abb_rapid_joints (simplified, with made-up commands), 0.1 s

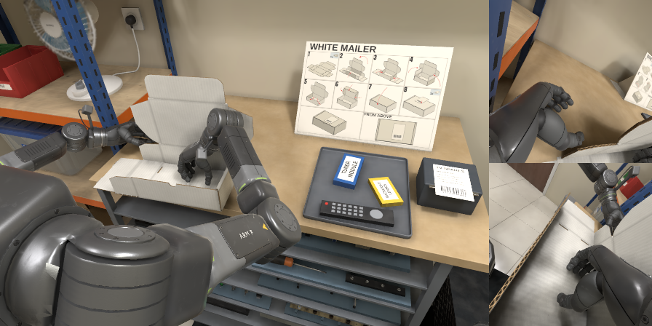R joints 52 15 -46 76 71 -80 -48, 501 -11 867, 1 0 -100, 2 100 0, 47, tips 15 15 125, 21 76 125, 4 78 125, -13 78 122, -27 80 109. L joints 39 42 -41 72 110 -31 16, 610 208 899, 14 -92 -38, -98 -17 6, 54, tips 15 -12 124, 21 -81 125, 4 -81 125, -13 -82 121, -28 -84 109. Torso joints 308. Base. Camera -97 -415 1470, 72 31 -62, 34 -94 -7
T_ROB_R: MoveAbsJ [52.4,14.9,-46.1,75.7,71.4,-79.5,-48.5], v10, fine, tool0;
T_ROB_R: g_MoveTo 47.0;
T_ROB_R: Set_thumb [15.4,14.8,124.6];
T_ROB_R: Set_index [20.9,75.9,125.3];
T_ROB_R: Set_middle [3.9,77.7,125.4];
T_ROB_R: Set_ring [-12.6,77.9,121.8];
T_ROB_R: Set_little [-27.3,80.4,109.1];
T_ROB_L: MoveAbsJ [39.2,41.8,-40.5,71.6,110.4,-31.0,16.2], v10, fine, tool0;
T_ROB_L: g_MoveTo 53.7;
T_ROB_L: Set_thumb [14.9,-12.3,124.4];
T_ROB_L: Set_index [20.6,-80.8,125.2];
T_ROB_L: Set_middle [4.0,-81.3,125.3];
T_ROB_L: Set_ring [-12.7,-81.7,121.5];
T_ROB_L: Set_little [-27.7,-83.6,109.1];
Set_torso [307.9];
Set_base [0.0,0.0,0.0];

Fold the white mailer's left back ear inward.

T_ROB_R: MoveAbsJ [51.3,14.9,-46.3,74.6,71.2,-78.5,-49.8], v100, fine, tool0;
T_ROB_R: g_MoveTo 46.1;
T_ROB_R: Set_thumb [14.4,17.5,125.0];
T_ROB_R: Set_index [20.9,79.9,126.1];
T_ROB_R: Set_middle [3.4,77.8,125.9];
T_ROB_R: Set_ring [-12.5,77.7,121.8];
T_ROB_R: Set_little [-27.1,79.7,109.0];
T_ROB_L: MoveAbsJ [39.6,41.6,-40.6,71.1,110.2,-31.1,16.3], v20, fine, tool0;
T_ROB_L: g_MoveTo 54.2;
T_ROB_L: Set_thumb [15.0,-11.8,124.4];
T_ROB_L: Set_index [20.5,-81.0,125.2];
T_ROB_L: Set_middle [4.0,-81.1,125.3];
T_ROB_L: Set_ring [-12.6,-81.6,121.5];
T_ROB_L: Set_little [-27.6,-83.7,109.1];
